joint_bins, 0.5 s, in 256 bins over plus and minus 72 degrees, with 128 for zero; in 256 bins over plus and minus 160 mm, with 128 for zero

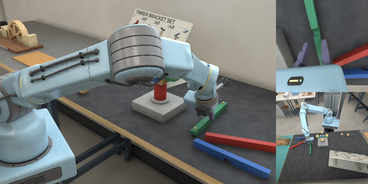R joints 60 63 62 100 120 -39 19, 631 -174 859, 43 15 -89, 36 -93 1, 35. Torso joints 492. Base. Camera 14 -752 1352, 45 77 -45, 86 -50 0

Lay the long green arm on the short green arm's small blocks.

127 130 125 129 123 132 129 43 128 128 128 128
